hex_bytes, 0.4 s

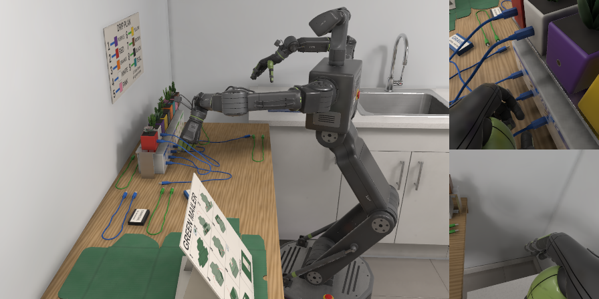R 187 565 2127, -27 91 -33, -78 0 63, 96, tips 15 -12 123, 21 106 124, 4 106 125, -13 107 122, -28 104 102. L -193 726 1608, -41 89 23, 11 -20 97, 9, tips 18 -30 106, 18 -64 108, 7 -43 74, -10 -40 66, -21 -39 59. Base. Camera 764, 0 41 91, 100 1 0

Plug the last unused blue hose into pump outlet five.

8037FA7FE8008008000008008008008008008008008008008008008008008008005A986555D7E27C3B45E7C800800800800800800800800800800800800800800800800800800
